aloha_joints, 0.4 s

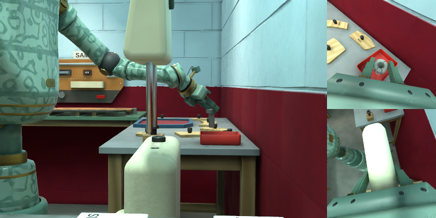R joints 124 52 -123 83 -68 90 -102, 497 -272 398, -5 50 -87, 100 10 0, 67. L joints 38 39 -46 80 19 -81 -76, 598 428 137, 62 54 -57, 65 -76 -2, 38. Torso joints 423. Base. Camera 656 -1175 225, -15 99 -6, 99 15 0
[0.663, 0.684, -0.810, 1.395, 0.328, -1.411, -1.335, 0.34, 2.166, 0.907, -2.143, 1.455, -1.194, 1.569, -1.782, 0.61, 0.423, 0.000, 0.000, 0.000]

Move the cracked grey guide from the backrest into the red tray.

[0.762, 0.614, -0.870, 1.104, 0.269, -1.194, -1.417, 0.26, 2.171, 0.910, -2.142, 1.457, -1.194, 1.575, -1.783, 0.52, 0.423, 0.000, 0.000, 0.000]
